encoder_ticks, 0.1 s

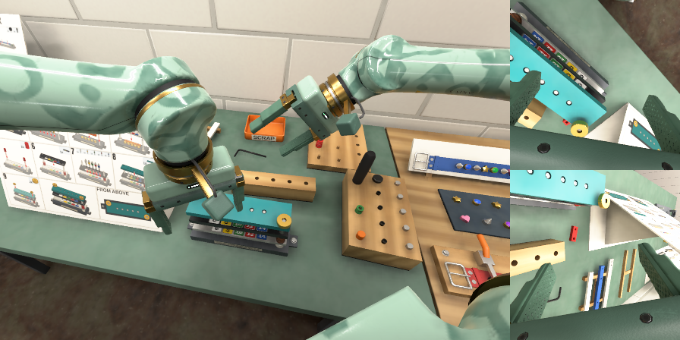R joints 108 73 -107 119 135 -47 52, 445 -193 220, 23 74 -64, 8 64 77, 89. L joints 115 7 -104 107 -101 87 -111, 357 -29 179, 0 0 -100, 2 100 0, 110. Torso joints 351. Base. Head -22 49. Camera 134 -30 524, 61 -25 -75, -38 -93 0
3278,2876,830,3406,3580,1511,2645,89,3355,2127,859,3271,901,3041,788,110,351,0,0,2048,1796,2600

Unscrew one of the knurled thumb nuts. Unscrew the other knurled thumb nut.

3343,2849,788,3470,3463,1435,2842,64,3349,2118,838,3186,916,3043,651,70,351,0,0,2048,1794,2600
